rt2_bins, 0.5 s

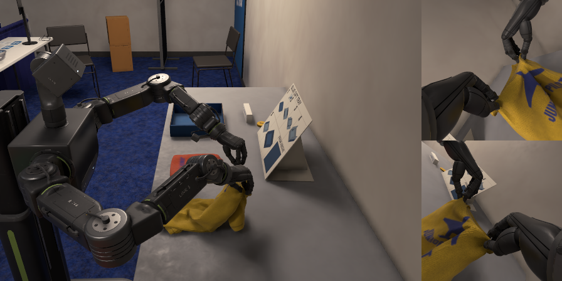R 609 -112 174, 28 18 -94, 79 52 34, 0, tips 14 35 104, 19 49 107, 4 46 106, -11 38 102, -23 40 91. L 612 25 175, 28 -20 -94, -78 53 -34, 0, tips 12 -32 104, 19 -43 106, 2 -41 106, -11 -38 102, -23 -40 92. Base. Camera 482 -1013 808, 3 89 -46, 100 -3 1

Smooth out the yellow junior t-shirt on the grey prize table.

0 150 128 105 128 128 123 255 128 128 128 128 128 128 128 128 128 128 128 128 128 128 128 150 127 105 127 128 134 255 128 128 128 128 128 128 128 128 128 128 128 128 128 128 128 128 128 128
